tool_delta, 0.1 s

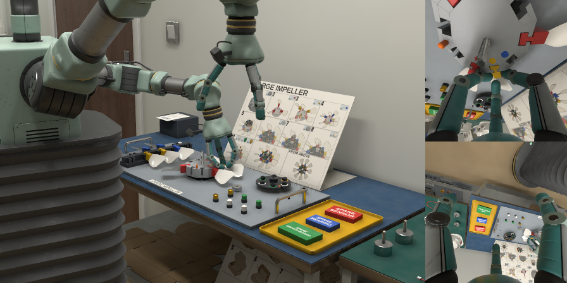R 58 242 1143, 0 100 0, -45 0 89, 142, tips 0 -82 147, 71 41 147, -71 41 147. L 38 530 1623, 22 97 -8, -14 11 98, 15, tips 0 21 147, 11 -10 144, -10 -6 144. Base. Camera 584, 0 27 96, 100 0 0

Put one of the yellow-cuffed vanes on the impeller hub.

R500500500500500500500 L496499478500500501514t500501500i512498502m492496502
